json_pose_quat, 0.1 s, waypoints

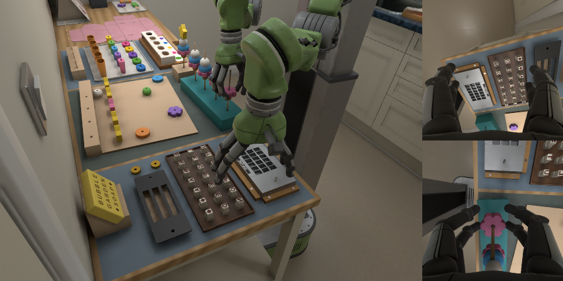R 248 81 123, -3 15 -99, 99 17 0, 42, tips 18 -29 146, 18 29 147, -18 31 147, -18 -31 147. L 347 425 148, 0 0 -100, 98 -18 0, 126, tips 18 74 147, 18 -74 147, -18 -74 147, -18 74 147. Base. Camera 581 799 576, -27 -72 -64, -94 34 2
{"right": {"position": [0.248, 0.081, 0.123], "rotation": [0.057, -0.644, -0.761, -0.048], "gripper": 0.042, "thumb": [0.018, -0.029, 0.146], "index": [0.018, 0.029, 0.147], "middle": [-0.018, 0.031, 0.147], "ring": [-0.018, -0.031, 0.147]}, "left": {"position": [0.347, 0.425, 0.148], "rotation": [0.000, -0.769, -0.639, 0.001], "gripper": 0.126, "thumb": [0.018, 0.074, 0.147], "index": [0.018, -0.074, 0.147], "middle": [-0.018, -0.074, 0.147], "ring": [-0.018, 0.074, 0.147]}, "base": [0.000, 0.000, 0.000]}

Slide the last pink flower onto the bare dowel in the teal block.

{"right": {"rotation": [0.053, -0.643, -0.763, -0.044], "gripper": 0.068, "thumb": [0.019, -0.042, 0.147], "index": [0.018, 0.042, 0.147], "middle": [-0.018, 0.026, 0.144], "ring": [-0.018, -0.027, 0.144]}, "left": {"position": [0.346, 0.424, 0.148]}}
